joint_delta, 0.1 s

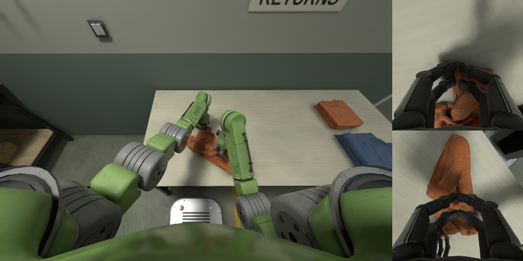R joints -11 -33 66 85 105 164 -19, 394 -138 121, 0 0 -100, -70 71 0, 0, tips 19 -8 144, 18 6 143, -18 4 142, -18 -5 142. L joints -24 57 -10 36 150 99 -112, 618 -39 13, 1 0 -100, -27 -96 0, 1, tips 18 9 143, 18 -8 143, -18 -8 143, -18 8 143. Torso joints 736. Base. Head 0 57. Camera 102 -1 769, 54 0 -84, 0 -100 0

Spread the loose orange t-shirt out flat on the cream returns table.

R500501501498500500500500t500526484i500466476m500467476r500533477 L501502498496501498501499t500476485i500535475m500537475r500464475 B500500500 E500499
